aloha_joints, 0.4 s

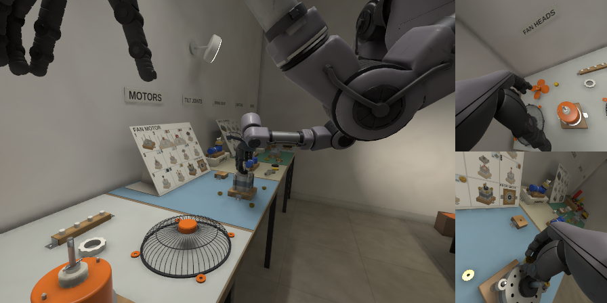R joints -7 23 98 -14 -90 91, 365 -506 105, 1 1 -100, 3 -100 -1, 12, tips 15 34 124, 22 61 125, 5 61 124, -12 42 56, -28 39 52. L joints 40 -20 98 -20 -101 -3, 602 158 394, 0 0 -100, -100 0 0, 96, tips 15 12 123, 26 -105 124, 5 -106 125, -16 -106 122, -40 -102 103. Torso joints 605. Base. Camera 468 399 360, -5 -98 -20, -100 4 5
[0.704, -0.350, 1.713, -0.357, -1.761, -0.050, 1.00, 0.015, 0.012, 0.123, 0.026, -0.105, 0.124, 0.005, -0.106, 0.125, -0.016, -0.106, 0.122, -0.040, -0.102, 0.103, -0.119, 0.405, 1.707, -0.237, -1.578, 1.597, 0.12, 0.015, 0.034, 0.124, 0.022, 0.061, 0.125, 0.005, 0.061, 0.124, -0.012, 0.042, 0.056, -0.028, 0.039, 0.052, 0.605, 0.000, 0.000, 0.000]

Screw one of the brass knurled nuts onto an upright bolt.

[0.703, -0.351, 1.714, -0.357, -1.763, -0.050, 1.00, 0.015, 0.012, 0.123, 0.026, -0.105, 0.124, 0.005, -0.106, 0.125, -0.016, -0.106, 0.122, -0.040, -0.102, 0.103, -0.013, 0.363, 1.609, -0.268, -1.747, 1.770, 0.15, 0.015, 0.033, 0.124, 0.022, 0.063, 0.125, 0.005, 0.061, 0.124, -0.012, 0.042, 0.056, -0.027, 0.039, 0.052, 0.605, 0.000, 0.000, 0.000]
